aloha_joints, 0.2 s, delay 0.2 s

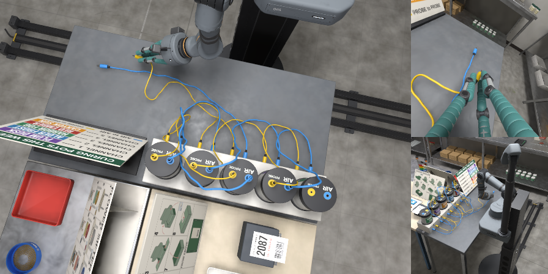R joints 100 -89 66 120 -123 65 -80, 315 -451 77, 0 -81 -58, -34 -55 76, 15. Torso joints 825. Base. Camera 768 -158 1058, -20 -1 -98, -19 98 3
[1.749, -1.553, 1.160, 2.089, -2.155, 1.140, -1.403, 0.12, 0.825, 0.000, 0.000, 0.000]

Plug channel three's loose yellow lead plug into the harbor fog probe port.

[1.635, -1.766, 1.033, 2.276, -1.800, 1.008, -1.107, 0.00, 0.825, 0.000, 0.000, 0.000]
